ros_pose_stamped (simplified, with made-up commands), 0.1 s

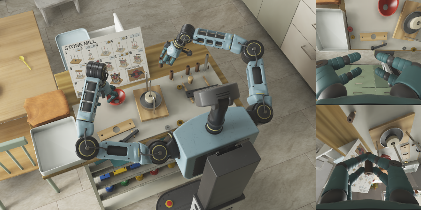R 567 -8 239, 21 39 -90, -88 47 0, 0, tips 19 -8 128, 19 6 127, -19 17 131, -19 -15 131. L 402 360 300, 0 0 -100, 0 -100 0, 28, tips 19 23 110, 19 -22 109, -19 -22 109, -19 22 109. Base. Camera -529 487 1649, 51 -21 -83, -38 -92 1
right_pose: {position: {x: 0.5669, y: -0.0084, z: 0.2387}, orientation: {x: -0.499, y: 0.836, z: 0.118, w: 0.196}}
right_gripper: {position: 0.0000}
right_thumb: {thumb_x: 0.0185, thumb_y: -0.0082, thumb_z: 0.1283}
right_index: {index_x: 0.0186, index_y: 0.0059, index_z: 0.1270}
right_middle: {middle_x: -0.0186, middle_y: 0.0165, middle_z: 0.1307}
right_ring: {ring_x: -0.0186, ring_y: -0.0152, ring_z: 0.1309}
left_pose: {position: {x: 0.4015, y: 0.3602, z: 0.3000}, orientation: {x: 1.000, y: 0.002, z: 0.001, w: 0.001}}
left_gripper: {position: 0.0284}
left_thumb: {thumb_x: 0.0185, thumb_y: 0.0227, thumb_z: 0.1097}
left_index: {index_x: 0.0186, index_y: -0.0219, index_z: 0.1093}
left_middle: {middle_x: -0.0186, middle_y: -0.0218, middle_z: 0.1093}
left_ring: {ring_x: -0.0186, ring_y: 0.0220, ring_z: 0.1093}
base: {forward: 0.0000, left: 0.0000, turn_left: 0.000}

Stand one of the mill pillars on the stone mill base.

right_pose: {position: {x: 0.5628, y: 0.0500, z: 0.2468}, orientation: {x: -0.567, y: 0.790, z: 0.134, w: 0.190}}
right_gripper: {position: 0.0079}
right_thumb: {thumb_x: 0.0185, thumb_y: -0.0119, thumb_z: 0.1298}
right_index: {index_x: 0.0186, index_y: 0.0118, index_z: 0.1300}
right_middle: {middle_x: -0.0186, middle_y: 0.0116, middle_z: 0.1293}
right_ring: {ring_x: -0.0186, ring_y: -0.0102, ring_z: 0.1294}
left_pose: {position: {x: 0.4015, y: 0.3610, z: 0.2997}, orientation: {x: 1.000, y: 0.002, z: 0.001, w: 0.001}}
left_gripper: {position: 0.0290}
left_thumb: {thumb_x: 0.0185, thumb_y: 0.0227, thumb_z: 0.1096}
left_index: {index_x: 0.0186, index_y: -0.0219, index_z: 0.1092}
left_middle: {middle_x: -0.0186, middle_y: -0.0212, middle_z: 0.1092}
left_ring: {ring_x: -0.0186, ring_y: 0.0217, ring_z: 0.1091}
base: {forward: 0.0000, left: 0.0001, turn_left: 0.000}
